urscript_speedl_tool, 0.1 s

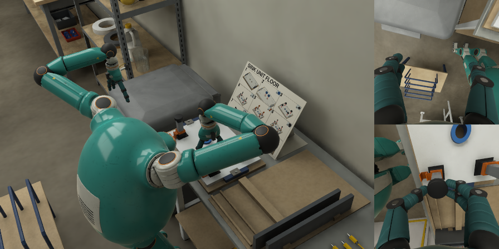R -8 1146 1189, 0 100 1, 92 0 40, 33, tips 0 -25 145, 12 25 146, -12 25 146. L -434 1083 1579, 0 100 0, 63 0 -77, 126, tips 0 75 145, 12 -74 147, -12 -74 147. Base. Camera 2158, -6 64 77, 100 9 0

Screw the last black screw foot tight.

speedl(in_tool([0.006, 0.001, 0.001, 0.02, 0.01, 2.24]), a=5) # right
rq_move(218) # right
set_thumb([0.000, 0.000, 0.000]) # right
set_index([0.000, 0.000, 0.000]) # right
set_middle([0.000, 0.000, 0.000]) # right
speedl(in_tool([0.000, 0.000, 0.000, 0.00, 0.00, 0.00]), a=5) # left
rq_move(0) # left
set_thumb([0.000, 0.000, 0.000]) # left
set_index([0.000, 0.000, 0.000]) # left
set_middle([0.000, 0.000, 0.000]) # left
set_base([0.000, 0.000, 0.00])
